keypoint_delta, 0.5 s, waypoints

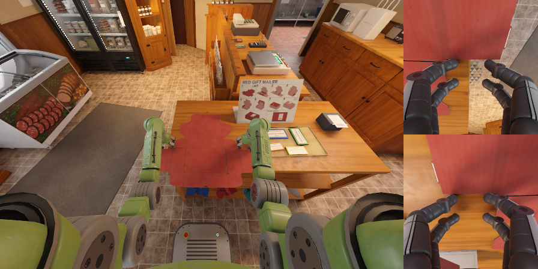R 274 726 476, 0 98 22, -100 0 1, 39, tips 18 -28 147, 18 28 147, -18 28 147, -18 -28 147. L -223 727 481, 2 98 21, -100 2 1, 40, tips 18 28 147, 18 -27 146, -18 -28 147, -18 28 147. Base. Head 0 52. Camera 1605, 0 79 61, 100 0 0

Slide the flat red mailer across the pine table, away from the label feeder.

R499507487507498503495499503t500499501i500505502m500500500r500500500 L501504490493499501502500500i500496502m500500499r500500499 B478502499
